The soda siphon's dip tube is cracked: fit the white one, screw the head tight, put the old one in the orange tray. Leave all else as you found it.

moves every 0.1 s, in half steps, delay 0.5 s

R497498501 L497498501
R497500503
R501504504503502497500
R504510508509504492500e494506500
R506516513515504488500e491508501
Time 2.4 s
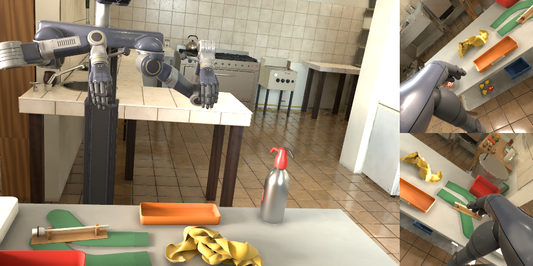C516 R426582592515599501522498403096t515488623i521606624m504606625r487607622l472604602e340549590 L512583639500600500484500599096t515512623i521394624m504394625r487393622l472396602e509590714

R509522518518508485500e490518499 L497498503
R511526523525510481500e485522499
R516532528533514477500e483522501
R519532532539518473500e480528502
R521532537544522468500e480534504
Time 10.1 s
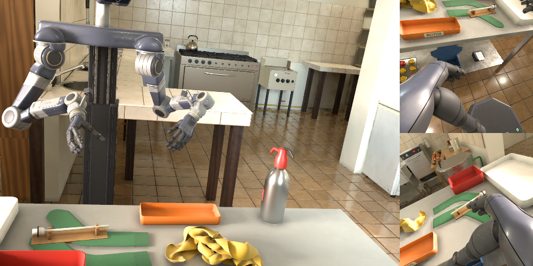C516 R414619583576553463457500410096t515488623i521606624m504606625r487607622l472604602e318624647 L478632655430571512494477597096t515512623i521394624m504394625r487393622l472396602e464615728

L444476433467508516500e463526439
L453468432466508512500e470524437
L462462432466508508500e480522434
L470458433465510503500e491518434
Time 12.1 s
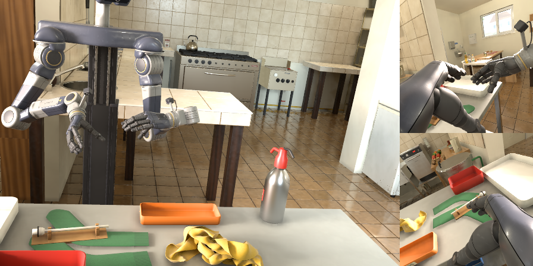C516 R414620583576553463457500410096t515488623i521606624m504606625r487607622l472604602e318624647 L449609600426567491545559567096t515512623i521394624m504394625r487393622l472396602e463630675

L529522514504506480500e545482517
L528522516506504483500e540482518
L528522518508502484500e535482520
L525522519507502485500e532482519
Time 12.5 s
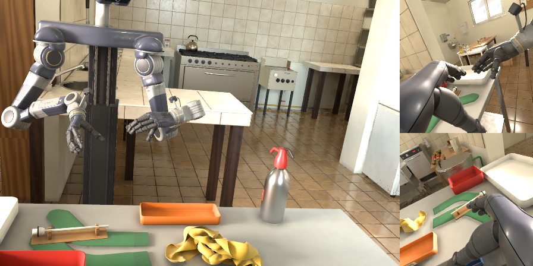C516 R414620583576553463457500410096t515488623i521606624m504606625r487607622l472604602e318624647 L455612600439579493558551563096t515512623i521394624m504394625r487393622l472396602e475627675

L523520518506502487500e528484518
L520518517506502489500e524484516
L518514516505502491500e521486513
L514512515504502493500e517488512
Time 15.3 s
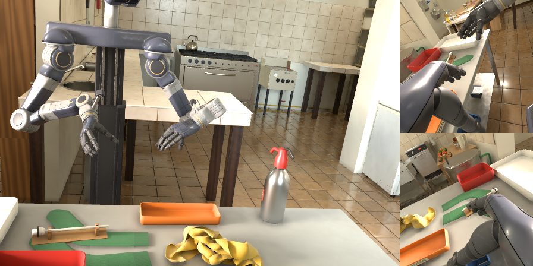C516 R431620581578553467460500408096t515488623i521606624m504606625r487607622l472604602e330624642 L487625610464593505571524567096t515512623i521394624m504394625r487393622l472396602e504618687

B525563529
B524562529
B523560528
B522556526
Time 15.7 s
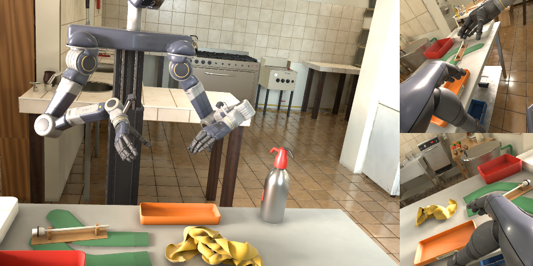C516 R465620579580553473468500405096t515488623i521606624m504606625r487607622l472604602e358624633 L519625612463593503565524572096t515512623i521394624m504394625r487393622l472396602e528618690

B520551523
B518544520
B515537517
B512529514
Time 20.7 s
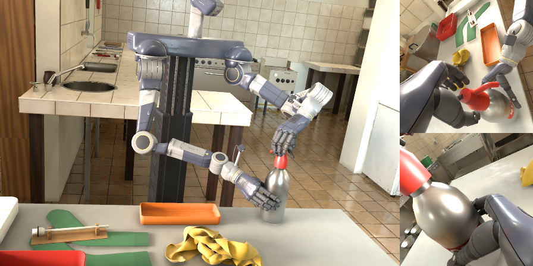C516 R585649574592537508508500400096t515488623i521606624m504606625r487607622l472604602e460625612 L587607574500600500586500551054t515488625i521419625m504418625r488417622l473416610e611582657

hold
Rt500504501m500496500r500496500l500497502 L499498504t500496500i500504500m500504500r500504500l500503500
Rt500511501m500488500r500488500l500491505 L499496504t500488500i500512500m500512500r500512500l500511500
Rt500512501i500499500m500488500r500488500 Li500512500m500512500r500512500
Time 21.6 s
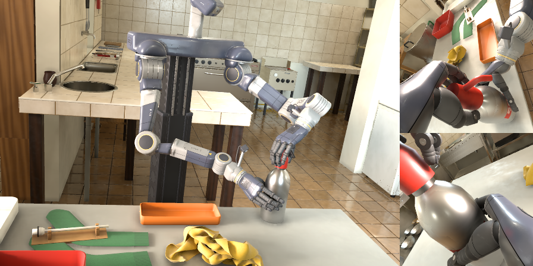C516 R587649574592537508508500400096t515492624i521607624m504602625r488602622l472601604e462624611 L587614574500600500586500551048t515485625i521422625m504422625r488421622l473420610e610586658

Rt501533499i500482504m500488500r501494501l500501500 L497498501500486500500t502471492i499518496m500510498r500502500l500502500
Rr501495500l499500500 L496496501500470500500r500503500e508504520
L497496501500452500500l500502500
Rl500499500 L497498501500438500500t503471491
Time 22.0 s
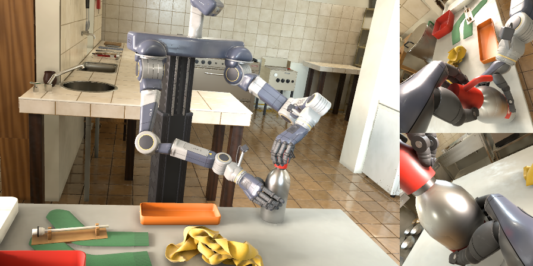C516 R588649575592537508508500400089t515497624i521604625m504598625r487597621l472596606e462624611 L587614574500600500586500551039t515481625i521427625m504427625r488431622l472429609e610586658

L497498501499432497500
L497498501499432497500
L497498501500432500500
L498498499500436500500e501506509
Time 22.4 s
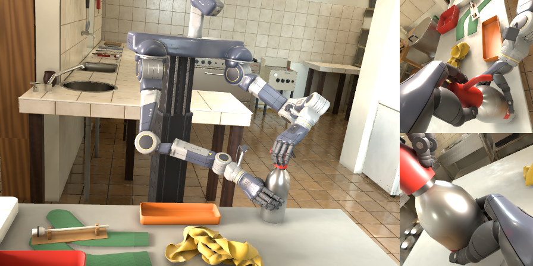C516 R587649574592537508508500400086t515499625i521603625m504597625r488596622l472596607e462624611 L587614575500600500580500560037t515479624i521427625m504427625r488432622l472430609e611587660

L498498499500460500500
L499498502500486500500
Ri499485504r500495501
L497498501
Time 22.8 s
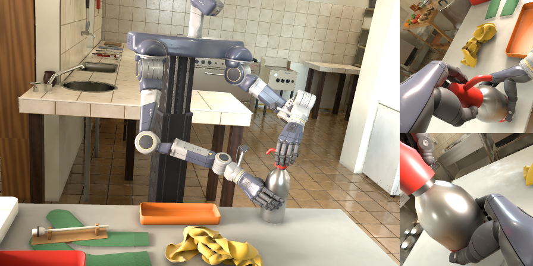C516 R588649574592537508508500400086t515499624i521603625m504597625r488596622l472595607e462624611 L587614575501600500543500591037t515479624i521427625m504427626r488434622l472431609e611592668

Lt502478495i499513497m501508498
Lt501492499i500505499m500503499
L499496502502500501500t500501500i500499500m500499500r500499500l500499500
Lt500502500i500498500m500498500r500497500l500497500
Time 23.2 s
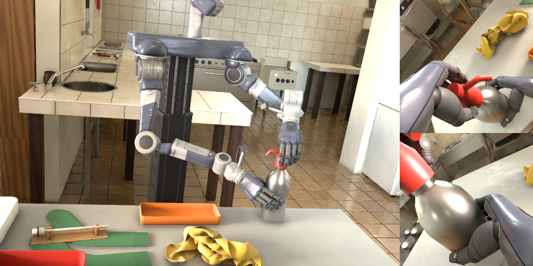C516 R588649574593537508508500400086t515499624i521603625m504597625r488596621l472595607e462624611 L587614574500600499513500599037t515479624i521427625m504427626r488434622l472431609e611593669

L499494502497498501500t500503500i500497500m500496500r500496500l500496500
L498488506489498503500t500503500i500496500m500495500r500495500l500495500
L497482508482500502500t500512500i500489500m500489500r500485500l500484500
L497476509478500503500t500518500i500482500m500483500r500477500l500478498
L494474511473500504500t500518500i500483500m500483500r500479500l500480496
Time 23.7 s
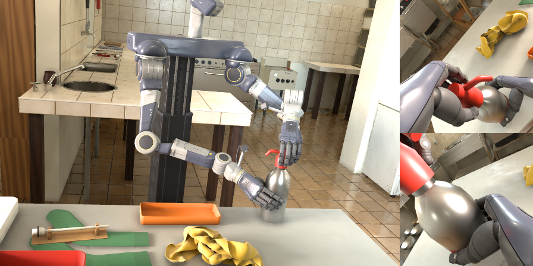C516 R588649574592537508508500400088t515498624i520604625m504596625r487596622l472595607e462624611 L587614575500600501513499599040t515481625i521426626m504426626r488433622l472431609e611593669

L488472511472500503500r500485499
L480470508472500503500l500496498
L470472501473500504500t500501500
L463476490480502504500r500499500
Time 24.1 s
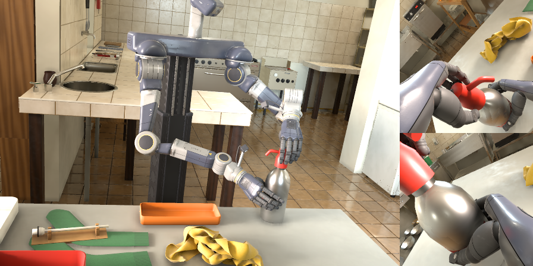C516 R587649574593537508508500400088t515498624i520604625m504596625r487596622l472595607e462624611 L587611575499600491513509599056t515489625i521418626m504418626r488422622l472418610e611595672

L458486475489504501500e494500479
L457494458496508501500e501484458
L471498435500510500500e505474441
L491496421500510500500e506466432
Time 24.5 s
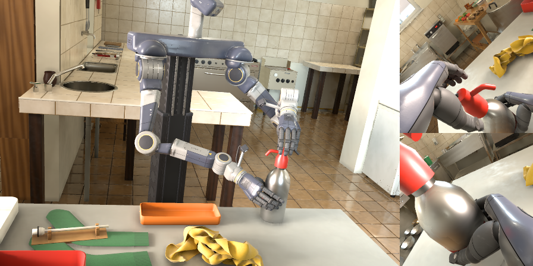C516 R587649574593537508508500400088t515498624i520604625m504596625r487596622l472595607e462624611 L584605576496595470512530595085t515503625i521404626m504404626r487403621l473406607e608602680

L520494427498508499500e505466447
L548496444498508499500t500497500e506470468
L568496479498510499500t499497500
L574496512498510499500t498497500
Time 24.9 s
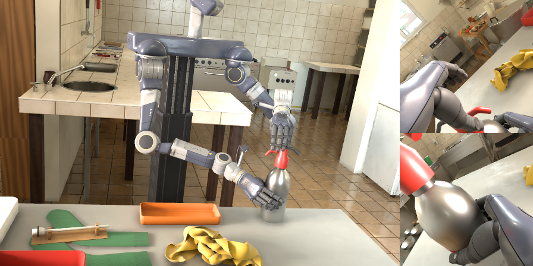C516 R587649574592537508508500400088t515498624i520604625m504596625r487596622l472595607e462624611 L576603568493593464515537592085t515503625i521404626m504404626r487403621l473406607e606604676

L563498544500508500500
L540498568500508500500
Rt501535499i500484504m501491500r500497500 L505498580500510500500t498501500e504522558
L472498577500510500500t498502500e499524554
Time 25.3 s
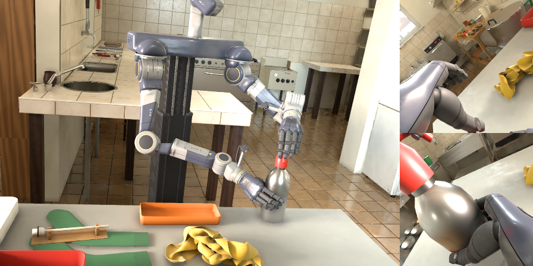C516 R588649574592537508508500400088t515498624i520604625m504596626r487596622l472595607e462624611 L582602554491593465522536590085t517504624i521404626m504404626r487403621l473406607e607596665

L440498558500510500500t499503500e493520534
L420498530502510501500t501503499
L415498495502510501500t502503499
L425498464502510501500t503502499
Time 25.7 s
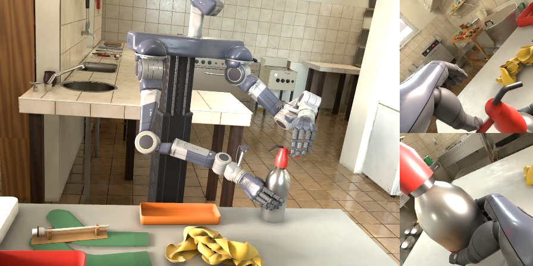C516 R588649575592537508508500400088t515497624i521604625m504596626r487595622l472595607e462624611 L594602564489593465528537589081t515500625i521404626m504404626r487403621l473405607e610597672

L451498439500510500500t504501500
L481498426500508500500
L515498429499508502500t503498501e500466443
L546496444497510501500t501497501
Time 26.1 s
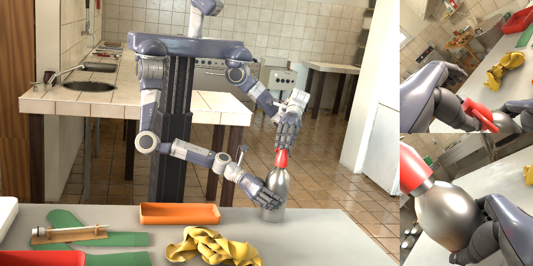C516 R588649575592537508508500400087t515497624i521603625m505596626r487596622l472595607e462624611 L581602574486593466534537586084t512503624i521404626m504404626r487403621l473405607e608602680

L568496474498510499500t500496501
L574498506498508499500t498496501
L564498541498508499500t497498500
Ri499486503m499491500r500496500 L545498568500510500500
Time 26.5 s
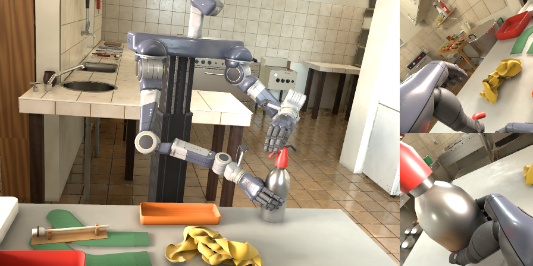C516 R588649575592537508508500400087t515497624i521603625m505596626r487596622l472595607e462624611 L573602561484593468541536584088t516506623i521404626m504404626r487403621l473405607e607598668

L509498579500510500500t497502499e509518554
L476498578500508500500e503522554
L444498561500510500500t499504500e496524537
L425498536502510501500t501504500
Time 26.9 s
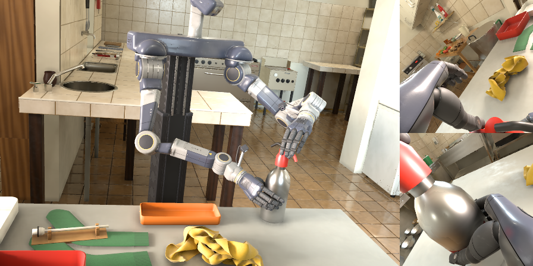C516 R588649575592537508508500400087t515497624i521603625m505596626r487596622l472595607e462624611 L587601557481593468546537581082t518501625i521404626m504404626r487403621l472405607e609593663

L418498500502510501500
L422498468502510501500
L446498442500510500500t503500500
L475496428500508500500t503498500
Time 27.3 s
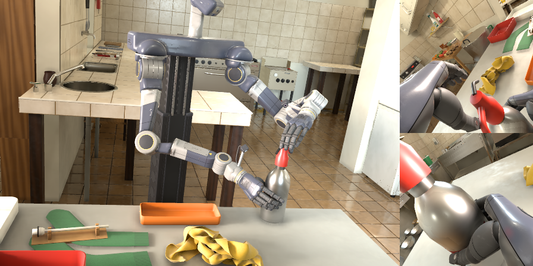C516 R588649574592537508508500400088t515497624i521604625m504596626r487595622l472595607e462624611 L588601573479593469551538577082t513500624i521404626m504404626r487403621l472405607e610597675

L513496429500508500500t502497500
L545498441498510499500t501496501e498460449
L566498472498510499500t499496501
L575498504498508499500t498497500
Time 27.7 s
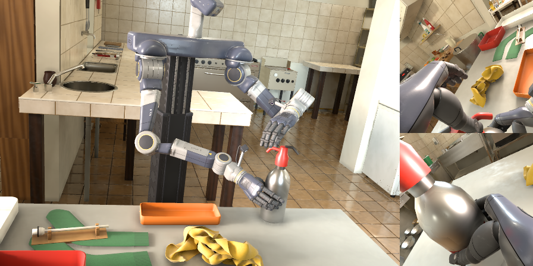C516 R588649574592537508508500400088t515497624i521604625m504596626r487595622l472595607e462624611 L572601571476593471557537573087t513506624i521404626m504404626r487403621l472405607e608599672

L565498539498508499500t497499500
L548496565500510500500t497501499
L516498579500510500500t497503500e514516551
L484498579500510500500t499504499
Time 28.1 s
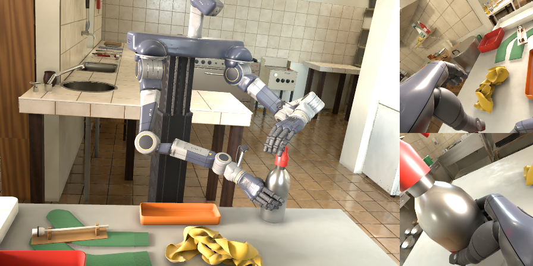C516 R588649574592537508509500400088t515497624i521604625m504596626r487595622l472595607e462624611 L577601557475593473563537569084t518503624i521404626m504404626r487403621l472405607e607592659

L460498563500510500500
L450498542502508501500t501504499
L450498523502508501500t502503500
L457498509502510501500
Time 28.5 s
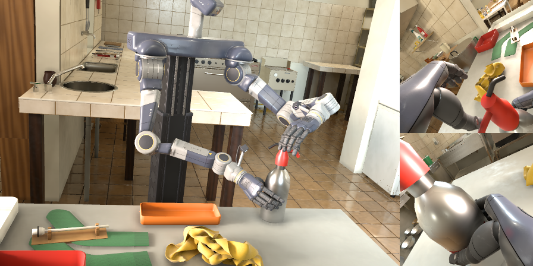C516 R588649575592537508508500400088t515497624i521604625m504596626r487595622l472595607e462624611 L589600566473593474567537564080t515499625i521404626m504404626r487403621l472404607e609591662

L467498504500510500500t503500501
L478496501500510500500
L489484501t503497501
Rt502536499 L499470502e512476489
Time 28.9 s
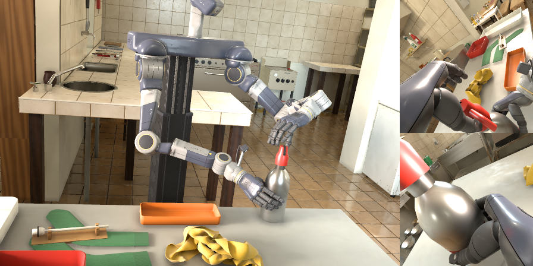C516 R587649575592537508508500400088t515497624i521604625m504596626r487595622l472595607e462624611 L581600578471593476571537560085t513504624i521404626m504404626r487403621l472404607e610596671

L509452499504500493500t502496501
L518444496509500486500t501497500
L525464489515500480500t499499500
L528492486520500473500
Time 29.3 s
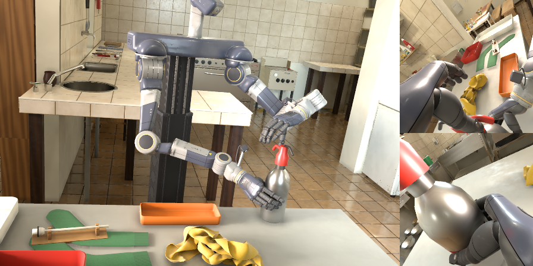C516 R588649575592537508508500400088t515497624i521604625m504596626r487595622l472595607e462624611 L575600578469593479575537554087t514506624i521404626m504404626r487403621l472404607e609597669

L527506484520500471500
L524508485520500473500
L518504489513500479500
L510500495507500485500
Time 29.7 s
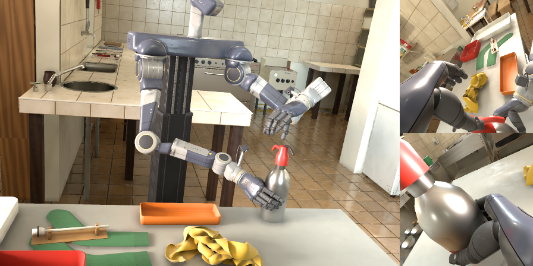C516 R588649575592537508508500400088t515497624i521604625m504596626r487595622l472595607e462624611 L579590578476596483578530556083t516502625i521404626m504404626r487403621l472404607e612588666

L504500499
hold
hold
hold
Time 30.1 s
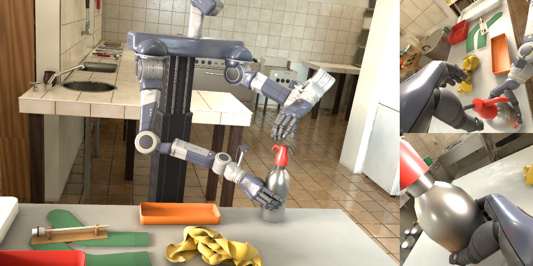C516 R588649575592537508508500400088t515497624i521604625m504595626r487595622l472595607e462624611 L586591575495600498581505558084t515503625i521404626m504404626r487403621l472404607e614576658

L497506501501504498500t500497500i500503500m500503500r500505500l500504502
L495518503501508498500t500489500i500511500m500511500r500513500l500512503e499500497
L495538503500516500500i500511500l500512502
Rt503536499i499487503 L499554504500522500500t500490500i500511500m500511500r500512500l500512501
L497568503500518500500t500490500i500511500m500512500r500512500
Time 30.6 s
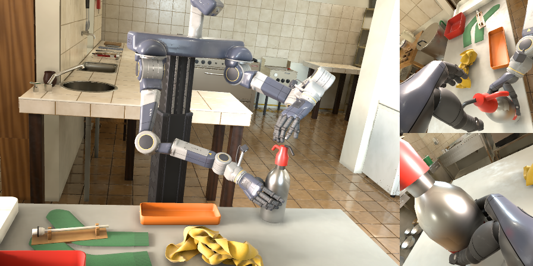C516 R588649575592537508508500400088t515497624i521604625m504595626r487595622l472595607e462624611 L587592574500600500581500558084t515503625i521404626m504404626r487403621l472404607e614573656

L497570503500510500500t500490500i500511500m500512500r500512500l500508499
L497554503t500491500i500512500m500513500r500512500l500510500
L497534503t500490500i500513500m500513500r500511500l500510500
L497516501t500490500i500503500m500506500r500505500l500504500
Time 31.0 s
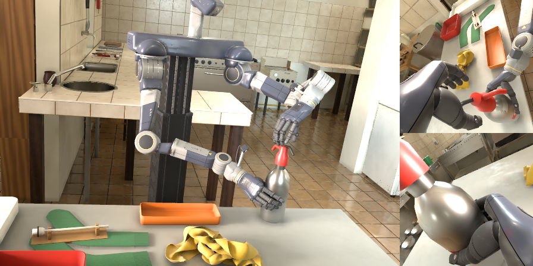C516 R587649575592537508508500400088t515497624i521604625m504595626r487595622l472595607e462624611 L587596575500600500585500553067t515494625i521413626m504412626r487413621l473415610e613574656

L499506502t500495499i500503499m500501499r500503500l500503500
Lt501483496i499508497m501503497
Lt502473492i499515496m501507497
Lt503471492i499517496m501509497
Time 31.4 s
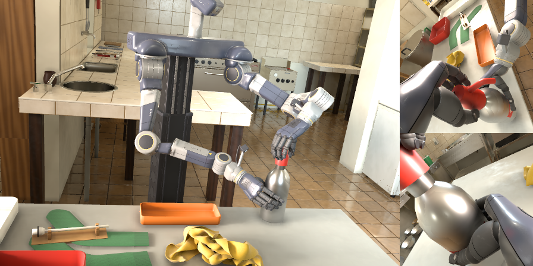C516 R588649575592537508508500400088t515497624i520604625m504595626r487595622l472595607e462624611 L587610575500600500589500545042t515483625i521425626m504426626r487427621l473426609e611581656

L497502501500498500500t503470491i499519495m500511497r500502500l500502500
L497502501500488500500e506498508
L497502501500478500500
L497500501501464498500
